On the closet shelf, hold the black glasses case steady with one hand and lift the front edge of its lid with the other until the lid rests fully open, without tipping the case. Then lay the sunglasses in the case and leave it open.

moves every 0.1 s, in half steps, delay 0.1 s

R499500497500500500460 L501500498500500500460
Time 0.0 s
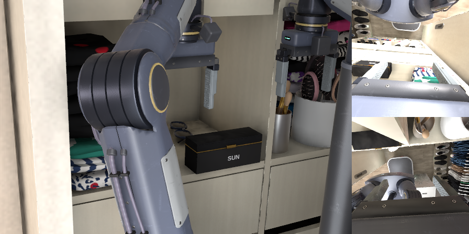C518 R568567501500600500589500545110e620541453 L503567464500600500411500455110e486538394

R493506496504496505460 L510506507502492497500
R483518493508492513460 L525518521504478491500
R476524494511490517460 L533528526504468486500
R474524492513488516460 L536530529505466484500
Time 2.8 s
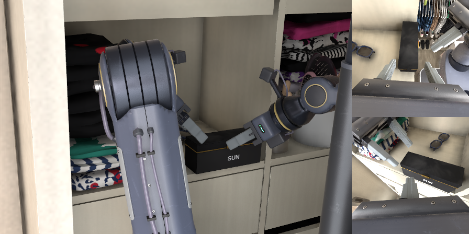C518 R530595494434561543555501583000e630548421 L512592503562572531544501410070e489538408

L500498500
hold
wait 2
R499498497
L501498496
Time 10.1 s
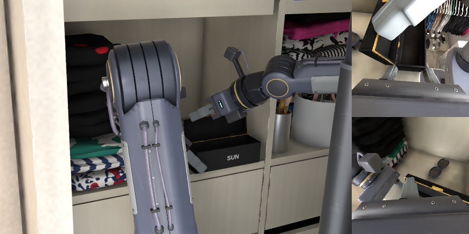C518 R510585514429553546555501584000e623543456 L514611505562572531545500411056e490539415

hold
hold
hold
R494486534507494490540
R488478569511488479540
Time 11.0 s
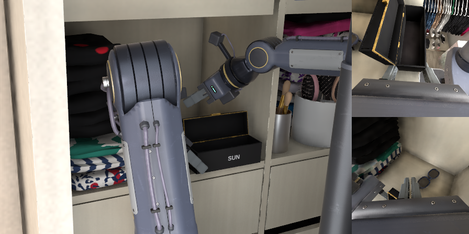C518 R507583530435560546545483587012e608539457 L514611505562572531545500411056e490539415

R471538536501482469540
R476538525496480469526
R481536518495480471500
R486532515493480471500
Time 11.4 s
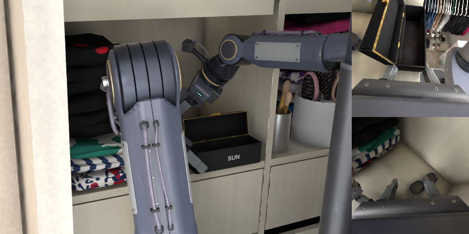C518 R501591539445574538527472592067e590539464 L514611505562572531545500411056e490539415

R491528511491478470500
R493524510490478472500
R499520509489478473500
R502518508489478473500
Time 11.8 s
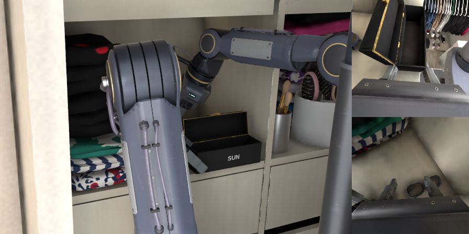C518 R498598543458587525506475597066e578543472 L514611505562572531545500411056e490539415

R506514506489476473500
R506512506488476475500
R510510507486474477500
R513510506485474478500
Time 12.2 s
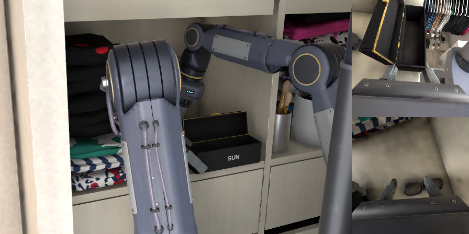C518 R499601544473596510484485598066e568550481 L514611505562572531545500411056e490539415

R514508507486478481500
R513506506488482485500
R509502501493490493500
R504500498497496498500
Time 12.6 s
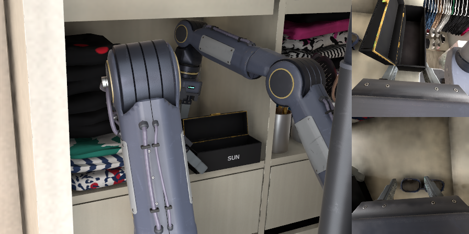C518 R501603546486599497467498594066e560559489 L514611505562572531545500411056e490539415

hold
hold
R499516497
R499532497
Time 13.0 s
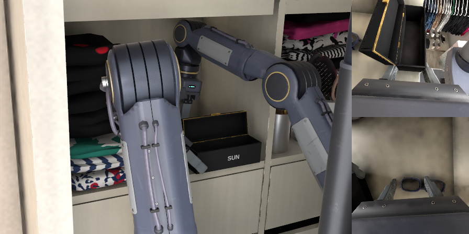C518 R501603546487599495465500594066e559560490 L514611505562572531545500411056e490539415

R499532497501500498500
R504524498
R508516498
R514506500
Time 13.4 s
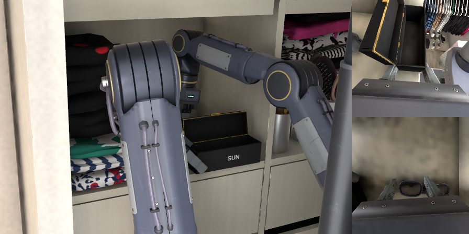C518 R501610546487599495465500594066e560559490 L514611505562572531545500411056e490539415

R513500502
R512498500
hold
hold
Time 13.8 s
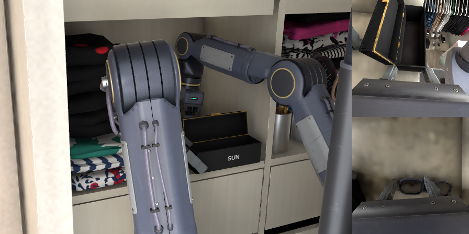C518 R504611547487599495465500594066e561558489 L514611505562572531545500411056e490539415

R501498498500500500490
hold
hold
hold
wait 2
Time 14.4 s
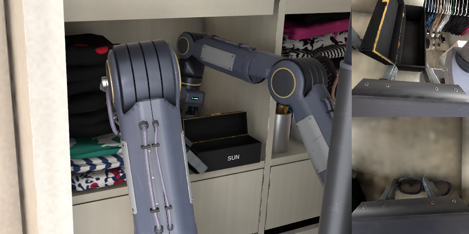C518 R504611547487599495465500594060e562558489 L514611505562572531545500411056e490539415

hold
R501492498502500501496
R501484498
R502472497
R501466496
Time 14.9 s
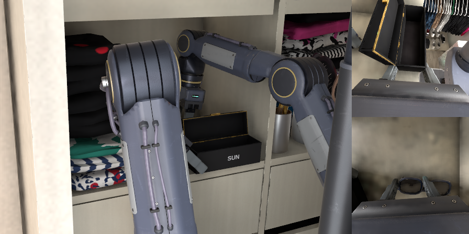C518 R504608547487599496465499594059e562557489 L514611505562572531545500411056e490539415

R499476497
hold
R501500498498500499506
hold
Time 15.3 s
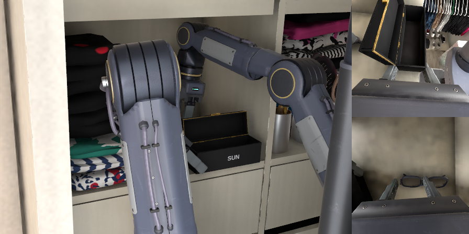C518 R504605547487599496465499594060e561558489 L514611505562572531545500411056e490539415

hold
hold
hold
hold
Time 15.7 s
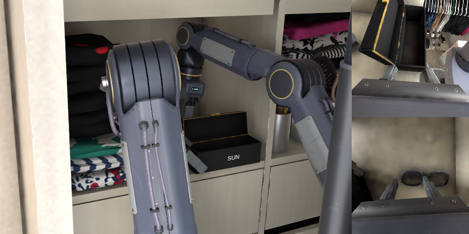C518 R504605547487599495465500594060e561558490 L514611505562572531545500411056e490539415

hold
hold
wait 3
R491498496500498500510
R480496494500494500500
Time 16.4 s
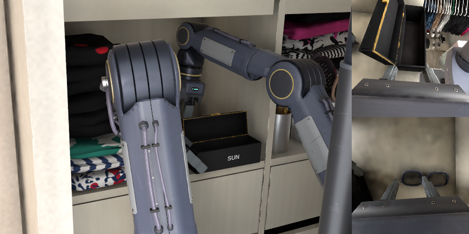C518 R504605547487599495465500594056e561558490 L514611505562572531545500411056e490539415

R477498492500492500500
R478500493501494503500
R487512494499496502500
R497524498500498500500
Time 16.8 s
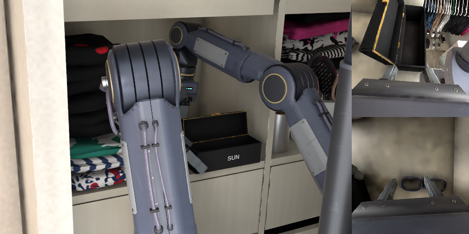C518 R499605546487599495461500592066e557561491 L514611505562572531545500411056e490539415

R503528499
R506522499
R510514499
R512504500
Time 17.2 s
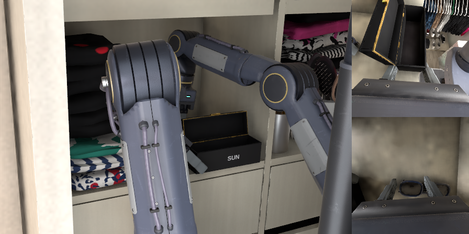C518 R499610546487599494460500592066e558561491 L514611505562572531545500411056e490539415

R513500502
R512498500
hold
hold
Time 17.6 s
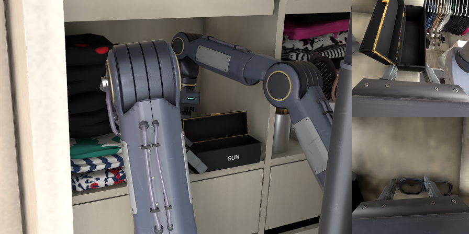C518 R501611546487599494460500592066e560559490 L514611505562572531545500411056e490539415

hold
R501500498500500500490
hold
hold
hold
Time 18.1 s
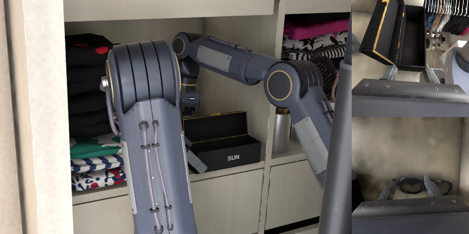C518 R501611546487599494460500592063e560559490 L514611505562572531545500411056e490539415

hold
hold
R501494498500500500496
R501488498
R501478498
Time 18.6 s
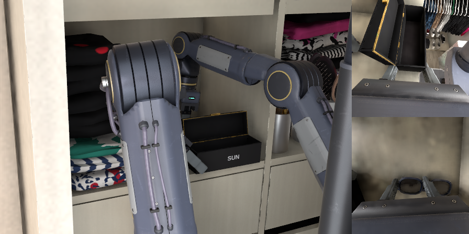C518 R501610546487599494460500592059e560560491 L514611505562572531545500411056e490539415

R502468497
R502470497
hold
R501494498
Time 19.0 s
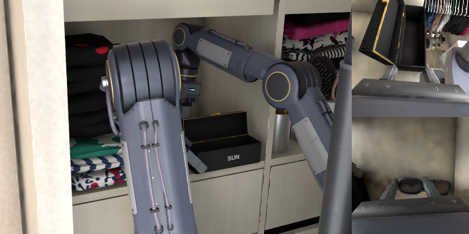C518 R501605546487599494460500592059e559560491 L514611505562572531545500411056e490539415

R501498498
hold
R499498497505504503500
R498494499512514508500
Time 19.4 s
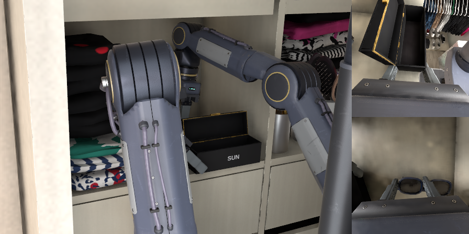C518 R501605546487599495460500592059e559560491 L514611505562572531545500411056e490539415

R500490500516522513500
R500488500516526515500
R501486498517526518500
R501484498518528519500
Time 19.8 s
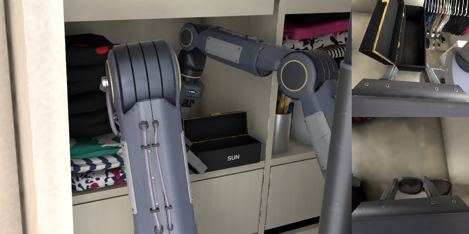C518 R500603547478597508477486596059e565553485 L514611505562572531545500411056e490539415

R504482498516526520500
R504480498513526520500
R508478495514526523500
R510476492514526523500
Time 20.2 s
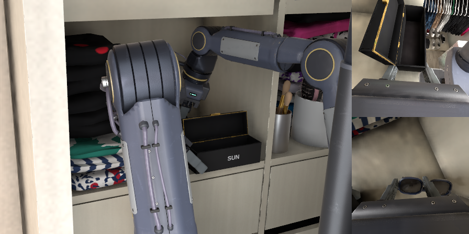C518 R501600547467591525499473596059e574546476 L514611505562572531545500411056e490539415

R512474489512524525500
R513474487512522525500
R515472481514522526500 L501498498
R518470476514522526500
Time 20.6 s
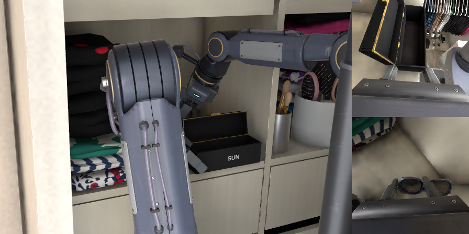C518 R503594545456580540522466592059e584540468 L514611505562572531545500411056e490539415

R521466471511522527500
R524462468509524527500
R526456460505526525500
R530450450499526523500
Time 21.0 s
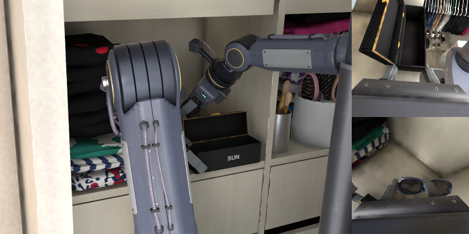C518 R508587538450567554544466583059e596538458 L514611505562572531545500411056e490539415

R534452441492528519500
R540462435483528511500
R541478434479528503500
R538498434478528497500
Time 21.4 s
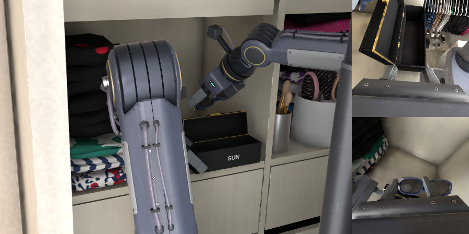C518 R515578526453566559563478574059e611539454 L514611505562572531545500411056e490539415

R531524439477526495500
R523550446476526494500
R515562459477524495500
R506564476481520497500e472492484
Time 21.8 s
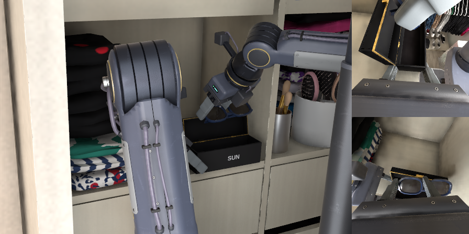C518 R521585514467576555576487563059e615540454 L514611505562572531545500411056e490539415

R502550487487514498500
R500522493
hold
hold
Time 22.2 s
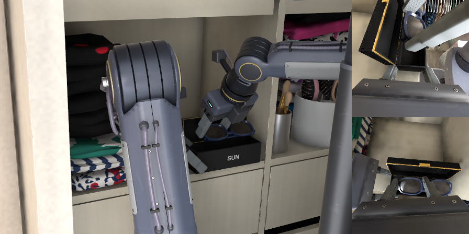C518 R522593512472581552581491557059e610539452 L514611505562572531545500411056e490539415

hold
R500516500497500501500
R499534502496500499500
R500538500494500498500
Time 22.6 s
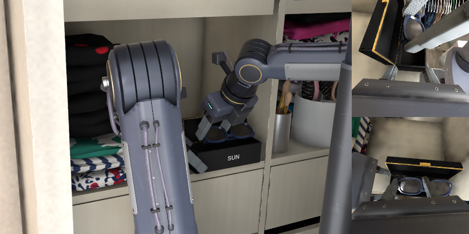C518 R522596512472582551581492558059e610538452 L514611505562572531545500411056e490539415

R501536496492500495500
R503534492487500494500
R503532492486500493500
R502528497486500493500
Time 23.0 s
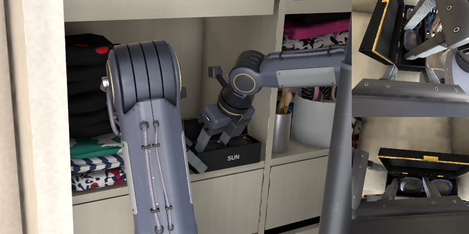C518 R522604512475586544581494558059e605538451 L514611505562572531545500411056e490539415

R501522498486500493500
R501514498486500493500
R502508497487500494500
R502502497493500496500
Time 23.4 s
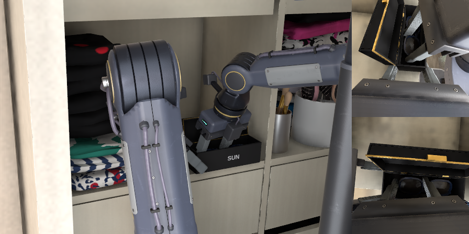C518 R522608512480592534581496559059e599537452 L514611505562572531545500411056e490539415

R502500497
hold
hold
R501498498500500500510
R501498498500500500505
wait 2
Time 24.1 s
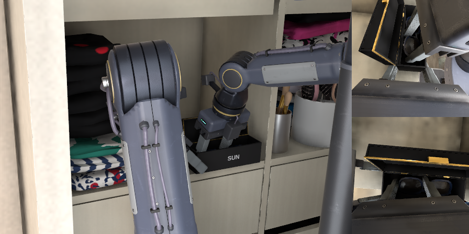C518 R522609512481593533581496559059e597537452 L514611505562572531545500411056e490539415

hold
hold
hold
hold
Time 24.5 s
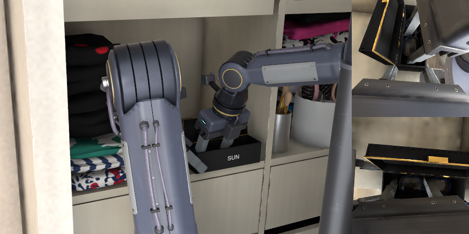C518 R522609512481593533581496559064e597537452 L514611505562572531545500411056e490539415

R501492498
R502480497
R502468494502500501500
R503458492505500503500
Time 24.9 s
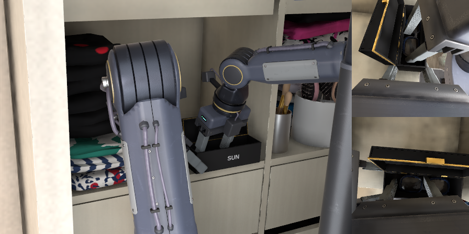C518 R522606512481593533581496559064e598537452 L514611505562572531545500411056e490539415

R504462493505500503500
R503480495503500502500
hold
hold
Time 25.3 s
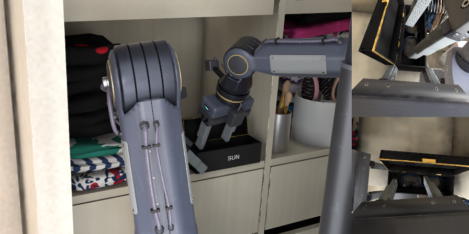C518 R522600511480591535581495558064e602537452 L514611505562572531545500411056e490539415

hold
L501498498500500500511
hold
hold
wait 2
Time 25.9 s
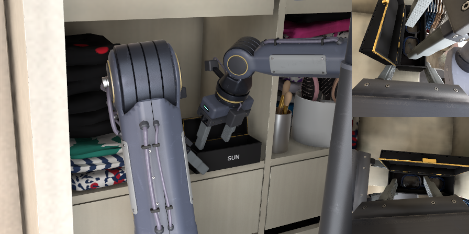C518 R522600511480591535581495558064e602537452 L514611505562572531545500411067e490539415

hold
R512490493502500501500 L496496495501500503500
R531474485504502505500 L485488490497500508500
R552468475507504507500 L477474485494500513500
R566476464511500505500 L470462480492500516500
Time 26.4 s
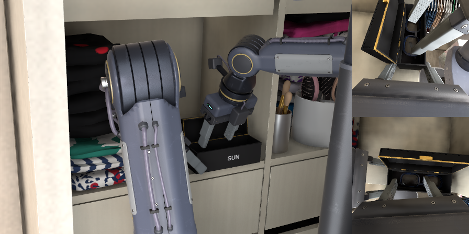C518 R525598510478590537581496558064e608538453 L512610504560574530545500411067e490539414

R569486457511498502500 L474460474492500516500
R569492452511498502500 L491464466492500516500
R566494455511500502500e586556551 L515468455493500514500
R557494461509500504500 L536470445493500514500
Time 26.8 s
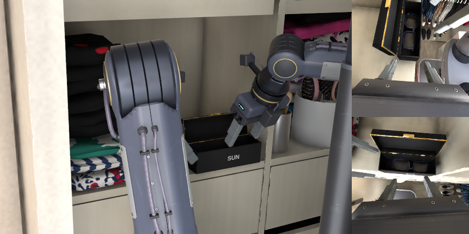C518 R539594501475587544581494558064e631547461 L508603499551582526545500411067e490538408

R540496471508500503500 L548472438492500516500
R519498486 L555476438492500516500
L543482452492500512500
L521492475
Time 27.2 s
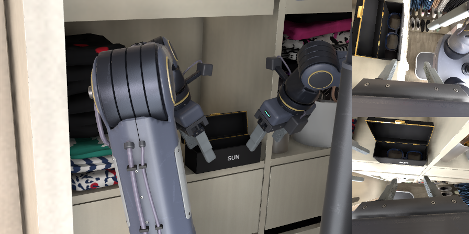C518 R548593495473583548581493558064e641555468 L517597487541589521545501411067e488538397

hold
hold
hold
hold
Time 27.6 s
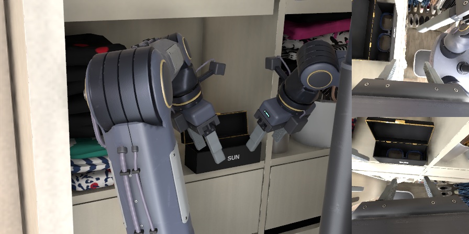C518 R548594496473584548581493558064e641555468 L520596484539590519545500411067e487538395

hold
hold
hold
hold
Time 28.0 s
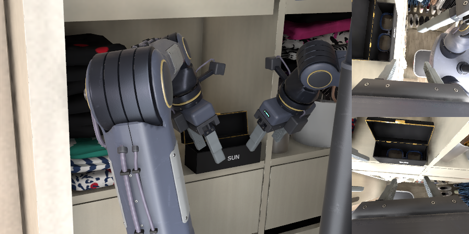C518 R548593495474584548581493558064e641555468 L520596484539590519545500411067e487538395

hold
hold
hold
hold
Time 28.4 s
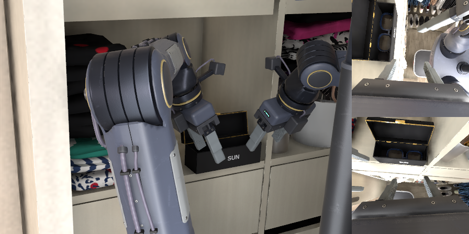C518 R548593495474584548581493558064e641555468 L520596484539590519545500411067e487538395

done
